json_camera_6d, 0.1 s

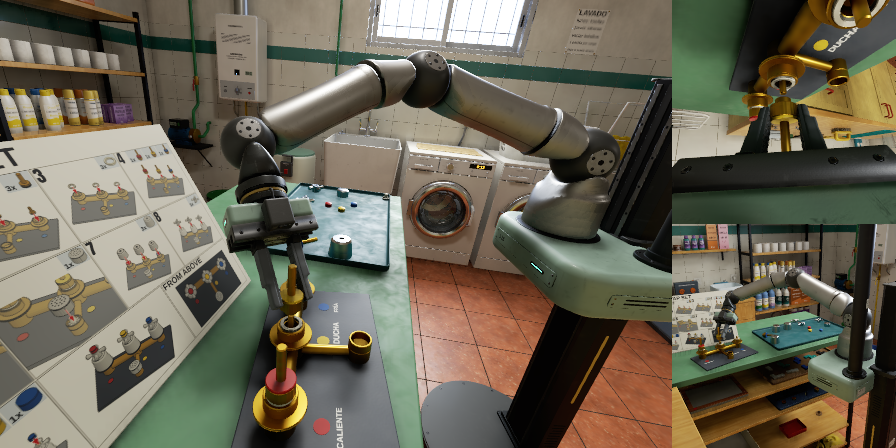R -57 89 392, 31 91 -28, 85 -13 51, 29. Base. Camera 1210, 8 -92 -39
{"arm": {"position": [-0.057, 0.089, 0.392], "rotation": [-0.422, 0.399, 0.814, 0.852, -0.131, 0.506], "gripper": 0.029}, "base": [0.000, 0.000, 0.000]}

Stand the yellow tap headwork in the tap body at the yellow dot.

{"arm": {"position": [-0.056, 0.091, 0.393], "rotation": [-0.422, 0.398, 0.814, 0.853, -0.131, 0.506], "gripper": 0.000}, "base": [0.000, 0.000, 0.000]}
